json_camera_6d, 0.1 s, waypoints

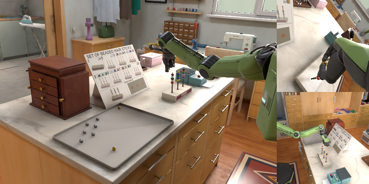R 169 -113 1411, 7 95 30, 27 -31 91, 2, tips 18 34 106, 19 57 108, 7 45 64, -11 42 57. Base. Camera 551, 4 -93 -36
{"arm": {"position": [0.169, -0.113, 1.411], "rotation": [-0.961, -0.016, 0.275, 0.266, -0.311, 0.912], "gripper": 0.002, "thumb": [0.018, 0.034, 0.106], "index": [0.019, 0.057, 0.108], "middle": [0.007, 0.045, 0.064], "ring": [-0.011, 0.042, 0.057]}, "base": [0.000, 0.000, 0.000]}

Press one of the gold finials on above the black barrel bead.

{"arm": {"position": [0.233, -0.149, 1.446], "rotation": [-0.906, -0.121, 0.406, 0.423, -0.332, 0.843], "gripper": 0.001, "thumb": [0.018, 0.038, 0.105], "index": [0.019, 0.054, 0.107], "middle": [0.007, 0.045, 0.064], "ring": [-0.011, 0.042, 0.057]}, "base": [0.000, 0.000, 0.000]}
